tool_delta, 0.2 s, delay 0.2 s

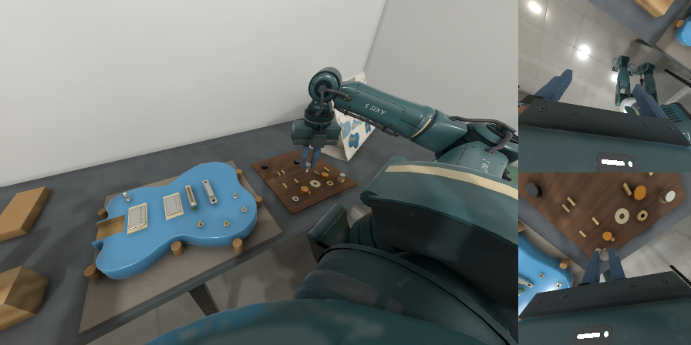R 143 301 415, 0 100 0, 100 0 -1, 16. L -440 81 -157, 0 100 0, 73 0 69, 110. Base. Head -43 39. Camera 420, 0 63 78, 100 0 0

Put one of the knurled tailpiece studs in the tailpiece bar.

R467396501501500433484 L500500500 B500500500 E500500
